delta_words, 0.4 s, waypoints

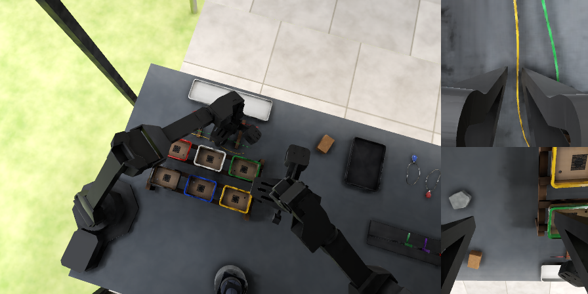R 152 676 4, 7 100 1, -95 6 30, 66. L 2 882 187, -22 87 -44, 48 49 73, 12. Camera 1697, 1 98 20, 100 -1 0

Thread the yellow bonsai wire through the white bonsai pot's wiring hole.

R right 0 tipaway 0 L down 3 near 3 tipaway 0 close 12
